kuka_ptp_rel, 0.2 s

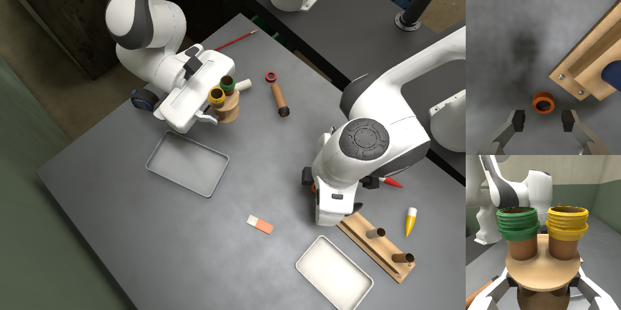R joints 5 32 7 103 84 90 45, 621 -31 1021, -27 96 0, 96 27 0, 58. L joints 1 10 15 137 -5 32 -27, 542 223 885, 1 0 -100, 73 69 0, 46. Camera 797 242 1591, -19 -29 -94, -77 64 -4

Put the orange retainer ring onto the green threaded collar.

R: GRIP(53.6)
L: PTP_REL {A1 0.04, A2 0.36, A3 -0.07, A4 0.00, A5 -0.19, A6 -0.35, A7 0.14}
